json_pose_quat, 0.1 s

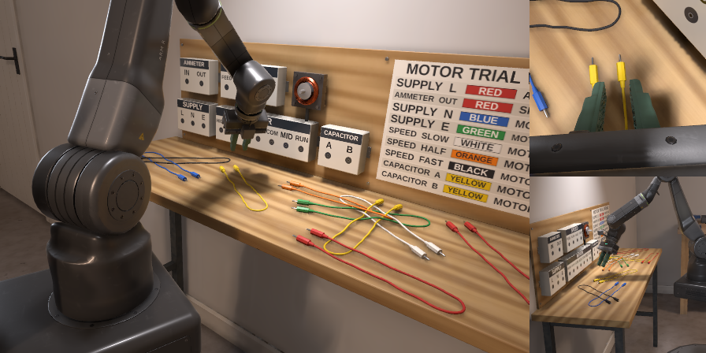R 497 319 908, 16 55 -82, 96 -28 0, 24. Base. Camera -32 -545 1187, 55 76 -34, 82 -57 5
{"arm": {"position": [0.497, 0.319, 0.908], "rotation": [0.179, -0.763, -0.574, -0.237], "gripper": 0.024}, "base": [0.000, 0.000, 0.000]}

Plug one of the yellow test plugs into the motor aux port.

{"arm": {"position": [0.502, 0.322, 0.903], "rotation": [0.182, -0.758, -0.579, -0.238]}}
